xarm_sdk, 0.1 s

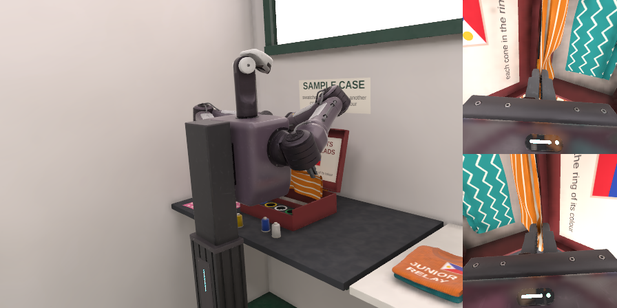R 510 140 174, 47 1 -88, 88 3 47, 8. L 503 299 173, 46 2 -89, -89 -3 -46, 3. Base. Camera -730 -1028 653, 55 81 -21, 81 -58 -8
right.set_servo_cartesian([509.7, 139.6, 173.9, 151.8, 0.3, 91.9])
right.set_gripper_position(65)
left.set_servo_cartesian([503.5, 299.3, 172.6, -152.4, 0.2, -87.8])
left.set_gripper_position(20)
base.move(0.0, 0.0, 0.0)

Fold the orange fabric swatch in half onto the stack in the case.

right.set_servo_cartesian([509.9, 140.1, 152.4, 151.7, 0.2, 91.9])
right.set_gripper_position(46)
left.set_servo_cartesian([503.6, 299.9, 151.5, -152.2, 0.2, -87.8])
left.set_gripper_position(41)
